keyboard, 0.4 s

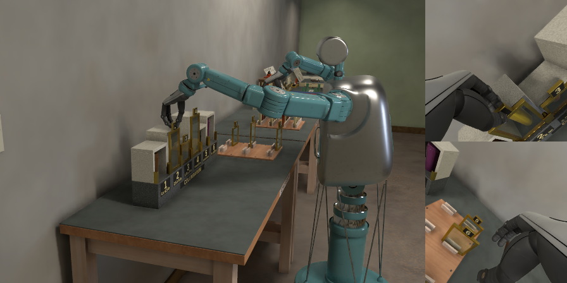R 310 348 2328, 0 100 0, -94 0 33, 56, tips 14 11 124, 21 82 126, 4 82 126. L -139 348 1632, 1 100 1, 93 -1 -36, 4, tips 14 -37 125, 20 -57 125, 4 -56 125. Base. Camera 612, 0 25 97, 100 -1 0

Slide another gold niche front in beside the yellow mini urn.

L> r7 z11 thumb 0 7 0 index 0 -6 0 middle 0 -7 0
